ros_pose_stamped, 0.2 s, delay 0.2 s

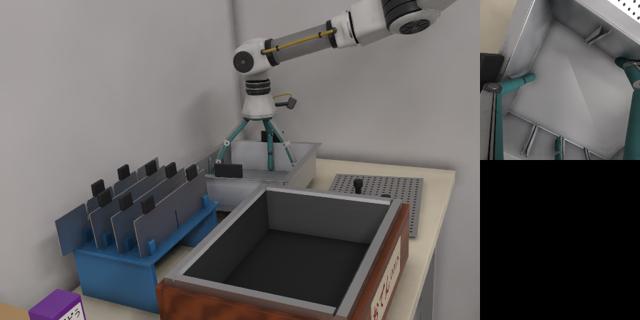R 471 -668 802, 2 7 -100, 31 95 7, 175, tips 0 -63 201, 106 57 187, -107 57 187. Base. Camera 456 583 1325, 5 -93 -36, -100 -2 -9
pose: {position: {x: 0.4708, y: -0.6682, z: 0.8015}, orientation: {x: 0.156, y: 0.987, z: 0.034, w: 0.004}}
gripper: {position: 0.1749}
thumb: {thumb_x: 0.0000, thumb_y: -0.0632, thumb_z: 0.2015}
index: {index_x: 0.1058, index_y: 0.0570, index_z: 0.1870}
middle: {middle_x: -0.1066, middle_y: 0.0566, middle_z: 0.1867}
base: {forward: 0.0000, left: 0.0000, turn_left: 0.000}

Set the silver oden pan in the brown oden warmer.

pose: {position: {x: 0.4707, y: -0.6678, z: 0.8080}, orientation: {x: 0.155, y: 0.987, z: 0.050, w: 0.007}}
gripper: {position: 0.1748}
thumb: {thumb_x: 0.0000, thumb_y: -0.0847, thumb_z: 0.1975}
index: {index_x: 0.1151, index_y: 0.0762, index_z: 0.1751}
middle: {middle_x: -0.1163, middle_y: 0.0758, middle_z: 0.1743}
base: {forward: -0.0001, left: -0.0001, turn_left: 0.000}
